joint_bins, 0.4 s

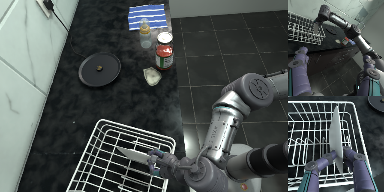R joints 108 28 71 54 -116 -88 167, 504 -319 195, 33 -63 -70, -82 -57 12, 0, tips 0 -2 93, 8 5 97, -8 5 96. L joints 130 66 71 111 -6 -45 53, 309 92 331, 11 -98 -19, -89 -18 42, 83, tips 0 50 96, 8 -49 97, -8 -49 97. Torso joints 425. Camera 524 -253 673, -24 -43 -87, -79 61 -8

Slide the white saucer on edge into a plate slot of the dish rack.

110 141 133 150 113 133 148 0 128 128 128 128 128 127 128 128 128 128 128 128 128 128 128 128 255 128 128 128 128 128 128 128 128 128 128
